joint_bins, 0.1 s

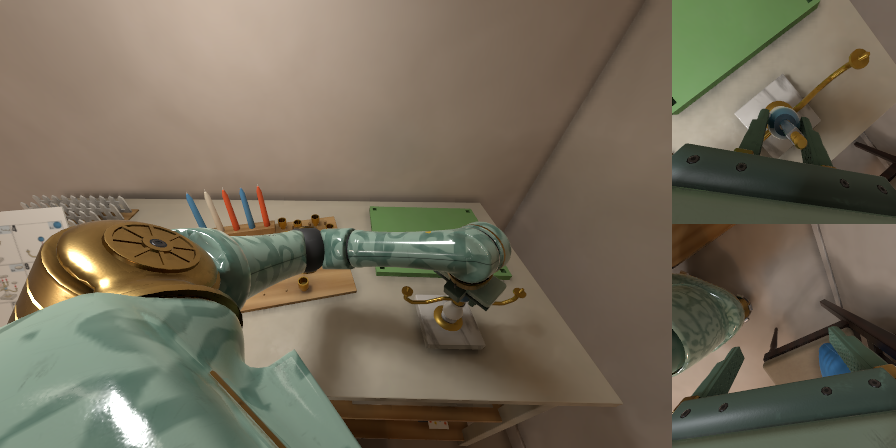R joints -2 8 25 113 139 138 72, 304 -399 772, 0 0 -100, 58 -82 0, 110. L joints 53 26 -55 108 74 -120 -85, 518 119 934, 42 -2 -91, -5 -100 0, 38. Torso joints 346. Base. Head 50 41. Camera 117 64 1390, 48 58 -66, 77 -64 0

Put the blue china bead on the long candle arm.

128 128 128 128 128 128 128 255 128 128 128 128 128 129 128 130 128 128 128 128 128 128
